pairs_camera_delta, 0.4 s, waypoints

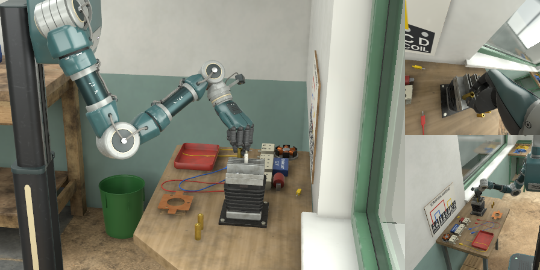R 104 41 1706, 0 93 36, 68 26 -68, 3, tips 15 34 124, 15 61 126, 7 43 74, -10 40 66, -21 39 60. Base. Camera 829, 0 -93 -36

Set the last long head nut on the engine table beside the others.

position x=+2 y=+1 z=-2 rotation rx=+0.0 ry=-48.9 rz=-18.5 grip=-3 thumb thumb_x=+1 thumb_y=+15 thumb_z=-5 index index_x=+3 index_y=-17 index_z=-6 middle middle_x=+0 middle_y=+0 middle_z=-5 ring ring_x=+0 ring_y=+0 ring_z=-5 little little_x=+1 little_y=+1 little_z=-5 | base forward=+0 left=+0 turn_left=+0.0
